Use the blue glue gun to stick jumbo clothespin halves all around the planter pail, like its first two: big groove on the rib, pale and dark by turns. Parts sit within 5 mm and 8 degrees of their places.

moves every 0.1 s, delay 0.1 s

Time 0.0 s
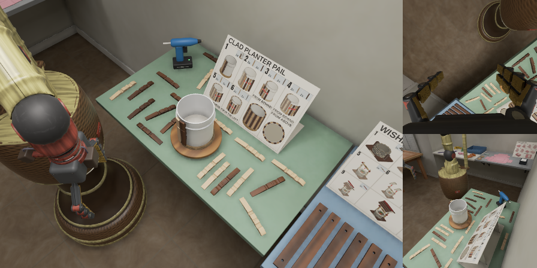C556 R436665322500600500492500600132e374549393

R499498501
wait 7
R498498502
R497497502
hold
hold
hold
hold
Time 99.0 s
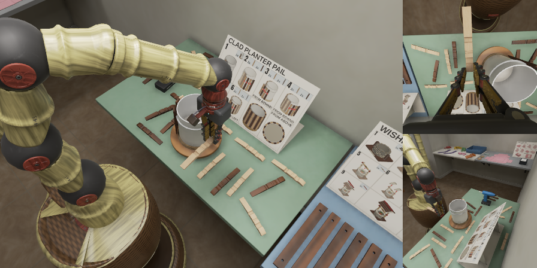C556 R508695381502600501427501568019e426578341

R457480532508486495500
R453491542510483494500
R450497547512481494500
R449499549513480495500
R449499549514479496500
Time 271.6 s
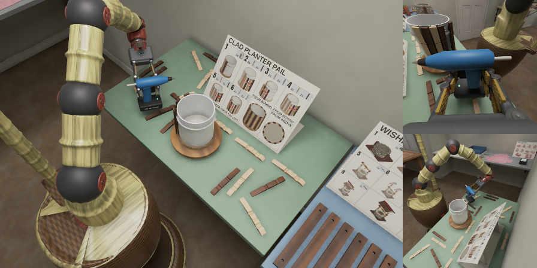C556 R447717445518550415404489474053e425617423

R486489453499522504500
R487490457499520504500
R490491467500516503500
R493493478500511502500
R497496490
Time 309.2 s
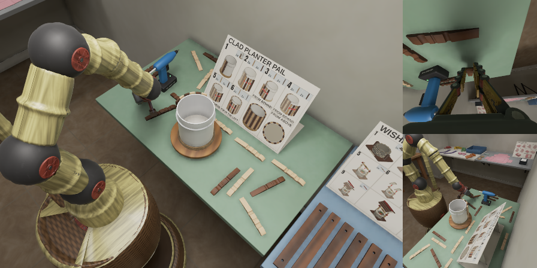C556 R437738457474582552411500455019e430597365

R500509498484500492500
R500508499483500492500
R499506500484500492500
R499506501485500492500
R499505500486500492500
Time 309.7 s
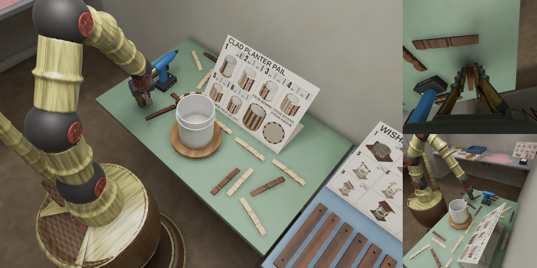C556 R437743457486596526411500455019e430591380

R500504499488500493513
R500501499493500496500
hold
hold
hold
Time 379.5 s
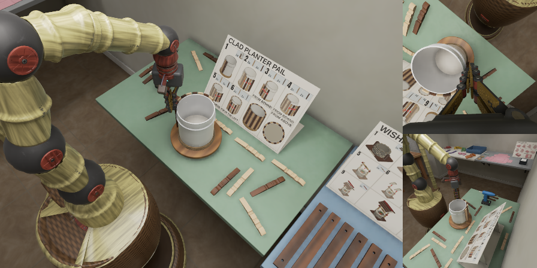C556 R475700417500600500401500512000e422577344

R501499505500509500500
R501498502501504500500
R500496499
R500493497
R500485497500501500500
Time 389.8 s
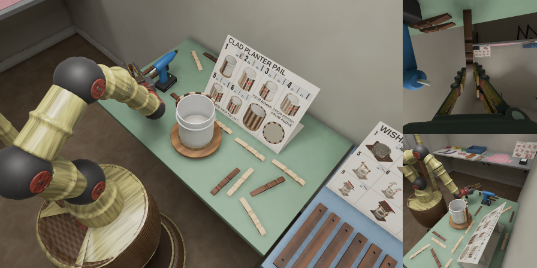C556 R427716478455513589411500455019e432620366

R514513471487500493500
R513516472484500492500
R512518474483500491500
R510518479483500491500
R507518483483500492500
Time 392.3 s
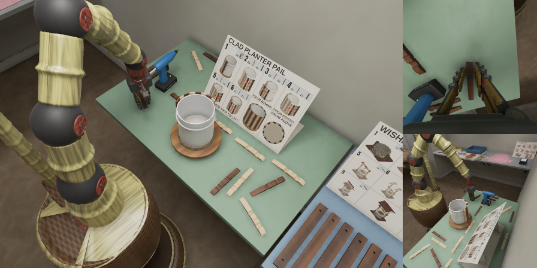C556 R437745457493599512411499455026e428593387

hold
hold
hold
R501491498
R500483497499500499540
R492473495494498496540
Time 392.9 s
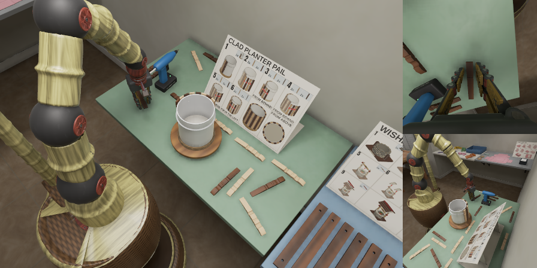C556 R437744457493599512411499455032e428592386

R483469495486494492540
R479470506476489485540
R480474519468486479540
R490478533468487477540
R500481539472488477500
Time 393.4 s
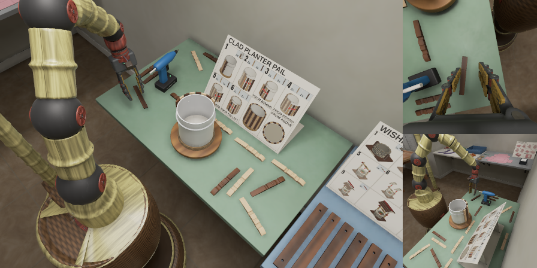C556 R429729461518596476420500441052e418594393

R508483541475489479500
R513484544478489480500
R518486548481490480500
R523488550484491481500
R527490549487492483500
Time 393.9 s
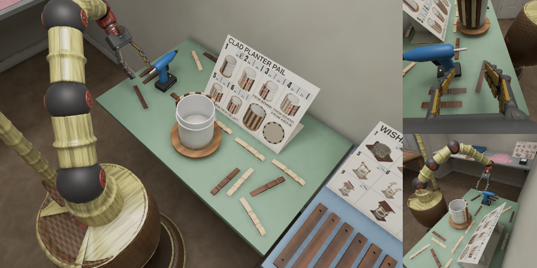C556 R435721485554567449432499427080e408621425

R523492538490494488500
R516494525494496491500
R508496511497497495500
R503498502499498497500
hold
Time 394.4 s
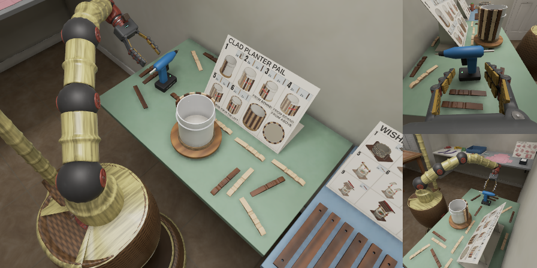C556 R443719501567550445437499422080e407646439

hold
R504501496
R508504493500499500500
R515508487500498500500
R520513483500498500500
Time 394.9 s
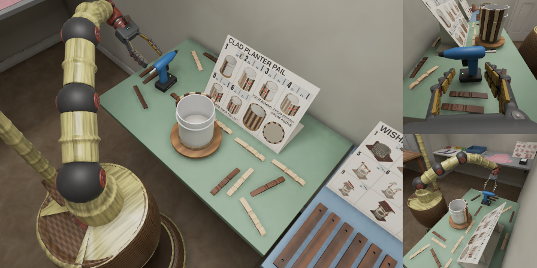C556 R445720500568550446438500421080e407645439

R523514480501498500500
R524515480
R522513482
R518512485500500501500
R511507490
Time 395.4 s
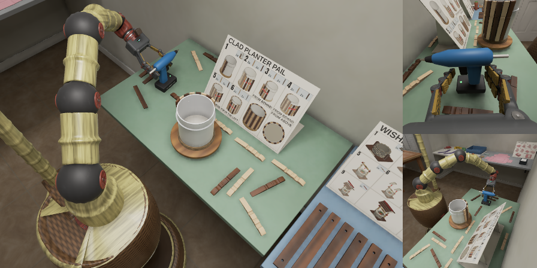C556 R458729490570550448440500420080e412639436

R507503493
hold
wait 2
R500498499500500500482
hold
hold
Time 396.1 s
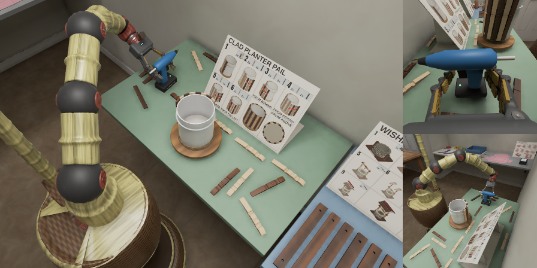C556 R460731488569550448440500420080e414638435

hold
hold
hold
hold
hold
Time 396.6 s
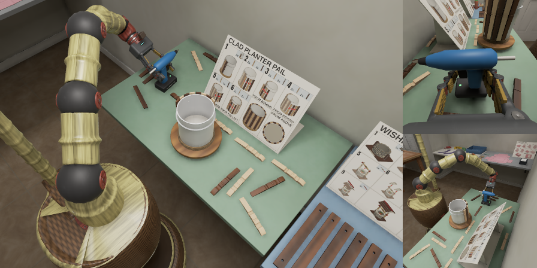C556 R460731488569550448440500420062e414638435

R500498498500500500491
hold
hold
hold
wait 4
R500494499
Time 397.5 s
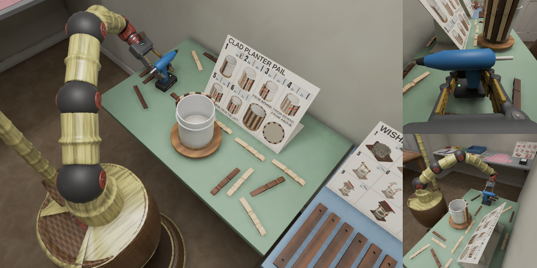C556 R460731488569550448440500420053e414638435

R499489498
R498483491500502500500
R496480481500504501500
R493482467499508501500
R490485457498511501500
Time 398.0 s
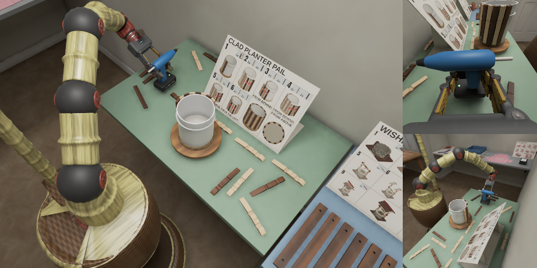C556 R459725483567550446437499422053e414633433

R488489450498513502500
R487490448498514503500
R487489447497515503500
R488489447497515502500
R488490448498515502500
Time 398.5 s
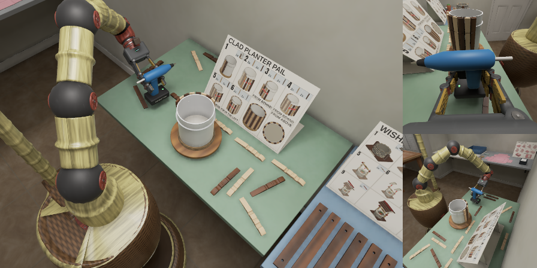C556 R453720458551550430421494438053e417621424

R487490447498515503500
R487490447498515503500
R487490447498515503500
R487490448498514503500
R487490448498514503500
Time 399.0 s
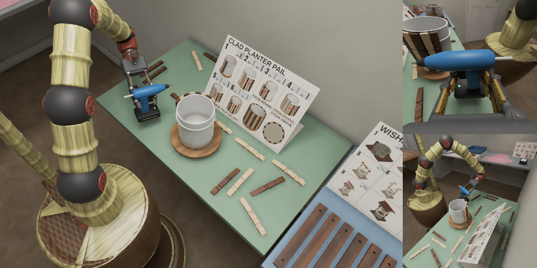C556 R447717433531550419410489458053e421609412

R487490449499514503500
R488491453499513503500
R491492465499510503500
R494494477499507502500
R497496489
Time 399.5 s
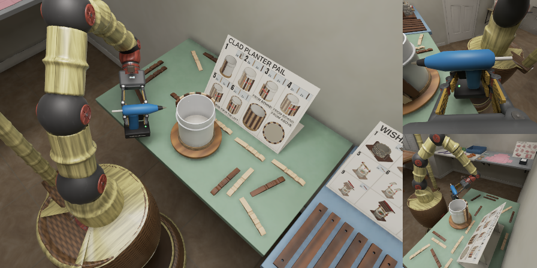C556 R440713408510550414404483479053e425600400

hold
hold
hold
R504499498
R508499497
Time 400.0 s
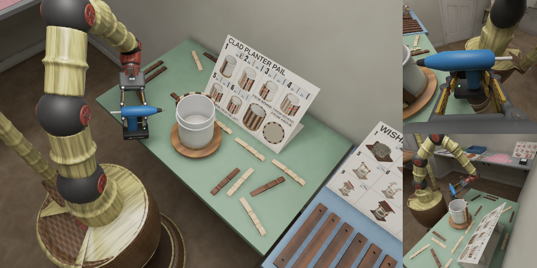C556 R440712407508549413403483481053e425599398

R513500497
R516501497
R514501497
R510499498500500500500
R505498498
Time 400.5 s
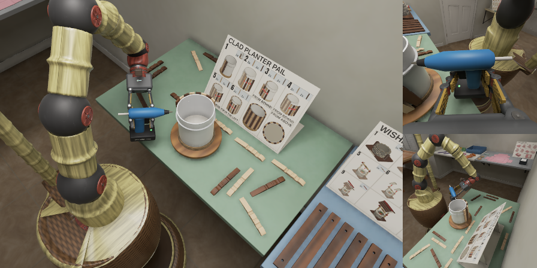C556 R447714406507549413403483482053e428600399

hold
hold
R500498499500500500495
R500498499
hold
hold
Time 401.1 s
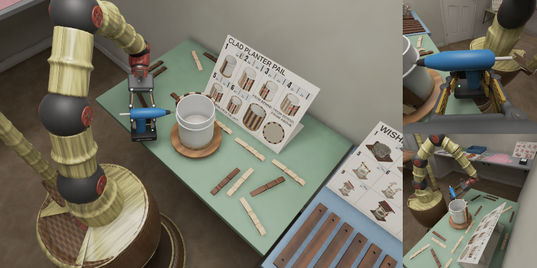C556 R448714406507549413403483482053e429600399

hold
hold
hold
R500501499
R500505499
R500508499
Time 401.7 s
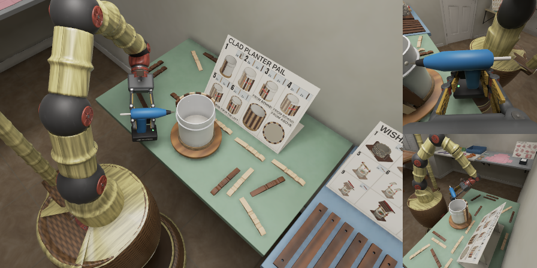C556 R448714406507549413403483482049e429600399

R500508499
R500509498
R500509498
R500507499
R500505499501500500504
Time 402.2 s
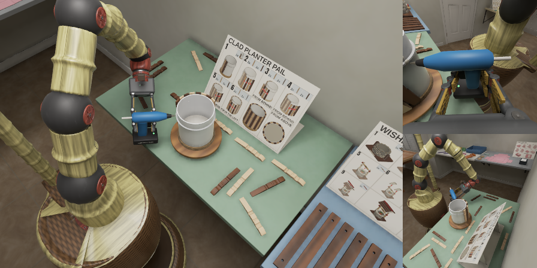C556 R448720406507549413403483482049e430603402

R500503499
hold
R500498499500500500500
hold
hold
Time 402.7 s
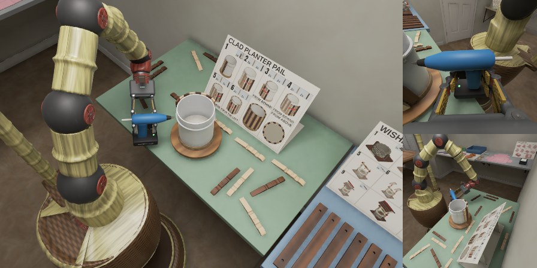C556 R448722406507549413403483482054e430604403

R496495498
R492492499
R489489504500498500500
R490489514500496499500
R497493532501491498500
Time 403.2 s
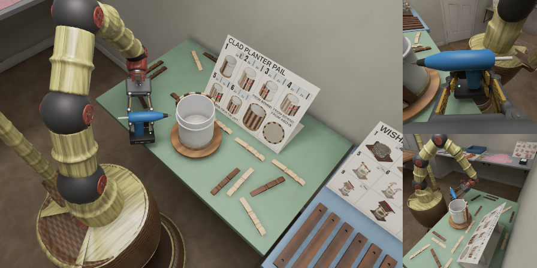C556 R444719407509549413403483480054e428603402

R506499548501488497500
R511503558501486497500
R514505562501484497500
R514505563502483496500
R514505563502483496500
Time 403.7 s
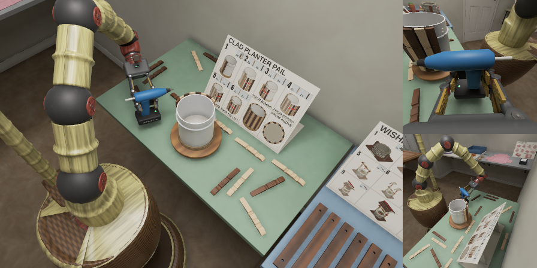C556 R448720435532549419410488458054e422611414

R514505563503483496500
R515505563503483497500
R515505564503483497500
R515505563503483497500
R513506557503484497500
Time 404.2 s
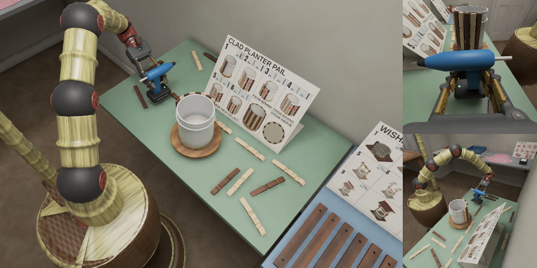C556 R455724469556550434426495433054e417626427

R511508548503487498500
R508511532503491498500
R505513516502494499500
R502510504
R501506500501498500526
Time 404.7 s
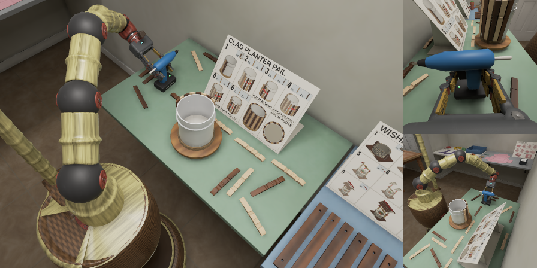C556 R459729488567550445437499422054e415639435

hold
R501502499
R501501499500500500500
hold
hold
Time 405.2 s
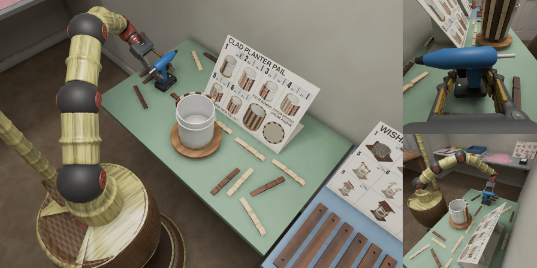C556 R460732488568550446438500421067e414640436

hold
hold
R500498498
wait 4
R500497498
hold
hold
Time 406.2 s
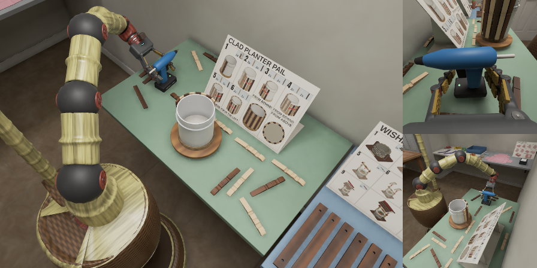C556 R460731488568550446438500421080e414640436

hold
R496496502
R491493506
R484488511
R478483516
R471479518501501500500
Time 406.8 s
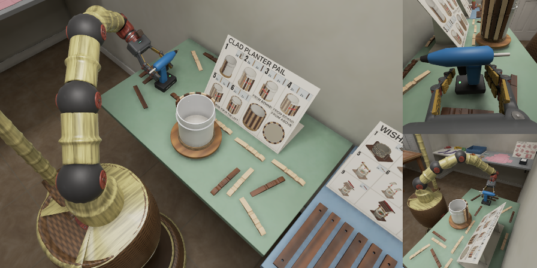C556 R456729491568550446438500421080e413641436

R467479515502501502460
R467484499505503506460
R468490481508505510460
R471497463512507513500
R472503451514509516460
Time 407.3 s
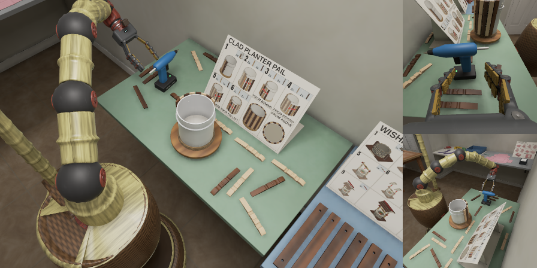C556 R440722494562558447435500424078e407636434

R475507448517511518464
R478508450520512520500
R483509453523513521500
R488509457525514522500
R492509460527515521500
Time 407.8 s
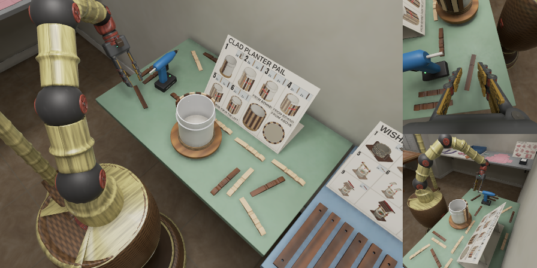C556 R427726470532588464423502437038e412605408

R501508472525513518500
R513508486522511515500
R522512503514507510500
R525516513506504504500
R517518512
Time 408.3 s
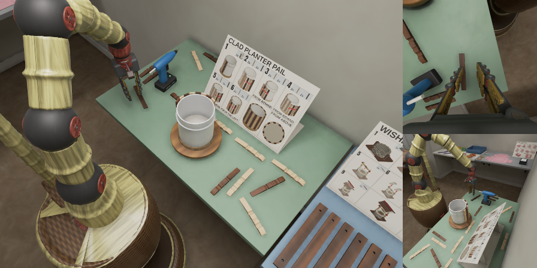C556 R430731459501600499411500454037e422591384

R508515505
R501508498
R500501497
R500498498
hold
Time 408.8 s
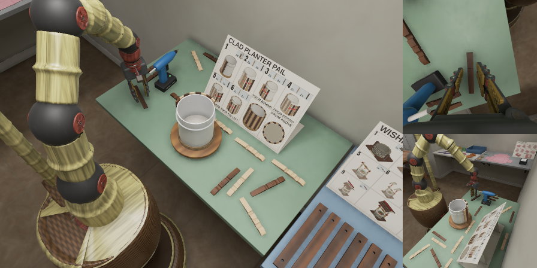C556 R435738463500600500411500455037e424595389

hold
hold
R500502499501500500495
R500507499
R500511499
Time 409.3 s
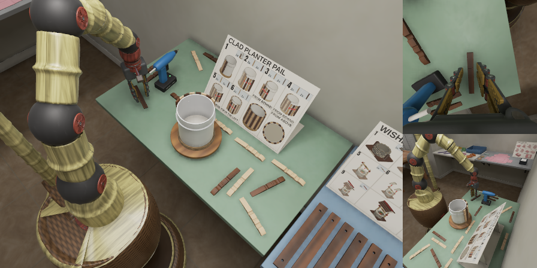C556 R435739463500600500411500455037e424595389

R500512499
R500510499
R500506499
hold
hold
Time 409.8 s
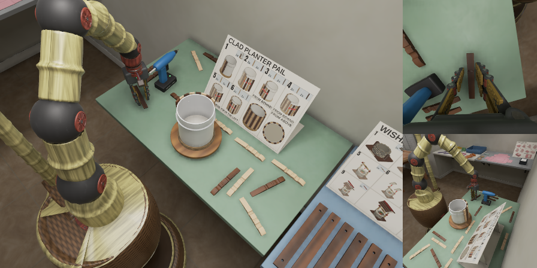C556 R435745463500600500411500455032e425597393

R500498499500499500484
hold
R500498499500500500500
hold
hold
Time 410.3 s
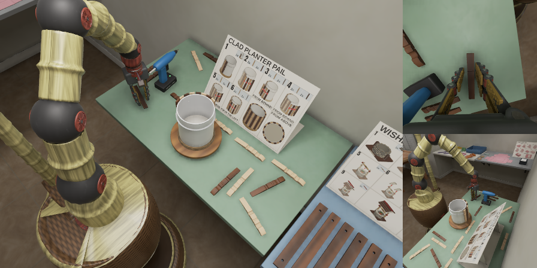C556 R435745463500600500411500454029e425598393

hold
hold
hold
R500493498500500500497
R501486497499499500497
R504478491495496497497
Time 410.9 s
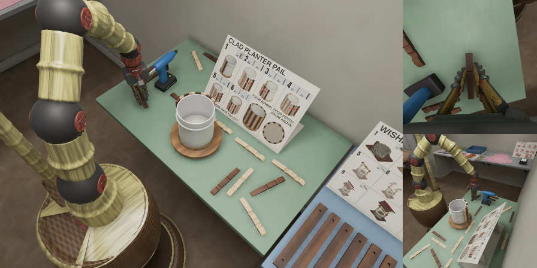C556 R435744463500600500411500455018e425597393

R508475484489491494497
R512477475483486489497
R517481469479482484497
R519483465477479481497
R520482464477478479500
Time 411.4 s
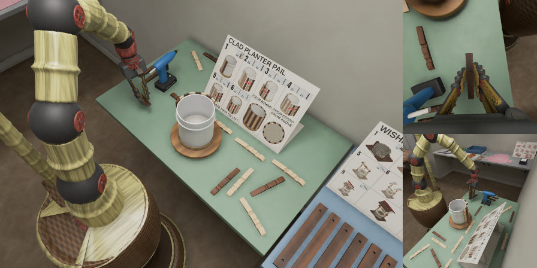C556 R439734455512598483419500442018e422595391

R520482464479478476500
R520482465481478474500
R520481465483479473500
R520481466485479472500
R520482466487478471500
